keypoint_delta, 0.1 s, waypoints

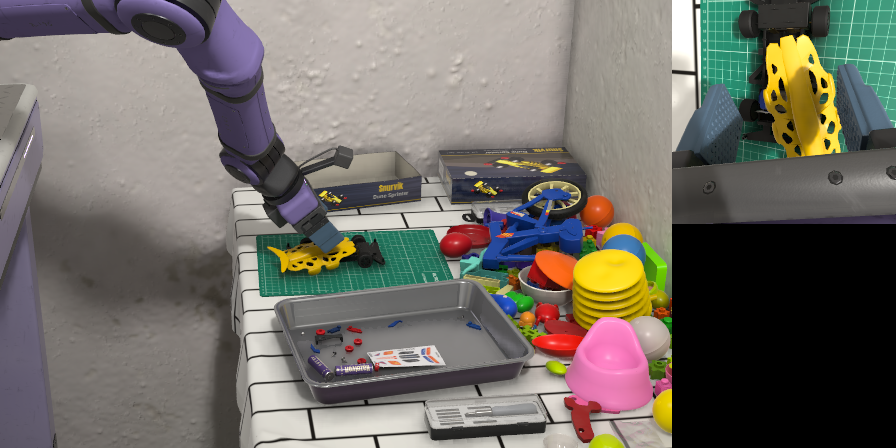R -20 704 1589, 53 77 35, 32 20 -92, 70. Camera 777, 0 40 91, 100 0 0

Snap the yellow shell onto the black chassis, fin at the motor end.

R487513471491490515500500521
